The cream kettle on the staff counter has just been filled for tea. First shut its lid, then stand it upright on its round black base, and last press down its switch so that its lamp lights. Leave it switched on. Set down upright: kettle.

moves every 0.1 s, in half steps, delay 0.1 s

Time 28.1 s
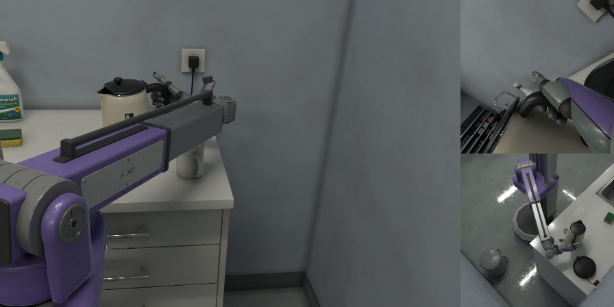C527 R445623578408494462461507592000t562597579i521540582m505536575r489535574l471549584e492623547

Rr500499497l500499499
R500490506496504504500r500500497
R500484520496508506500t497501499m500500496r500500497l500499499
R503476538496514508500t497501499r500500497l500499499
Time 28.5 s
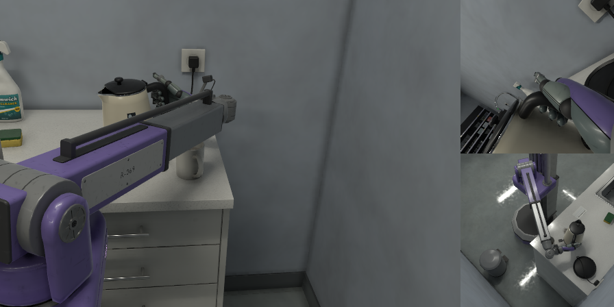C527 R445622578408494462462507592000t558599579i521540581m505536574r489534572l471548583e492623547

R505470554496520508500t497501499m500500496
R509470564496526508500m500500496r500500497l500499499
R511474566496532508500t498500500i500499494r500500497l500499499
R511482558496538510500t499500500m500500496
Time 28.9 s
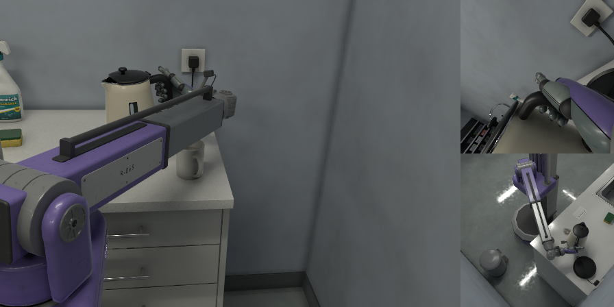C527 R446618589404491473473506596000t555600578i521540581m505535574r489533571l471547582e492621551

R511488550496540510500r500500497l501499499
R509494542496540510500m500500496r500500497
R507496540496538508500l501499499
R507498540496538508500i501499494m500500496r500500497l500499499
